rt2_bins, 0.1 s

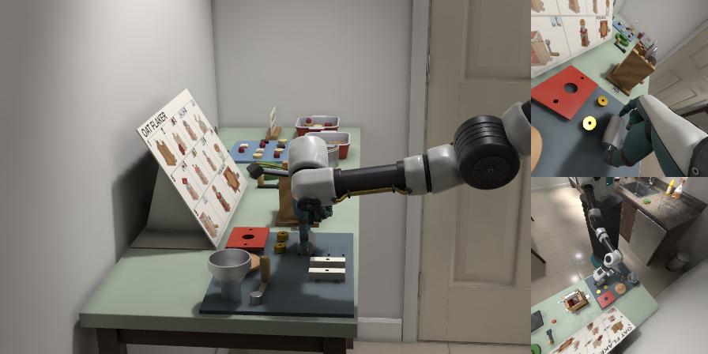R 460 -601 43, 0 0 -100, -32 -95 0, 48, tips 15 3 124, 15 90 125, 6 43 74, -10 40 66, -21 39 59. Base. Camera 785 665 609, -18 -93 -32, -98 20 -4

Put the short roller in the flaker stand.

0 128 128 128 128 128 128 146 128 130 128 128 126 128 128 128 128 128 128 128 128 128 128 128 128 128
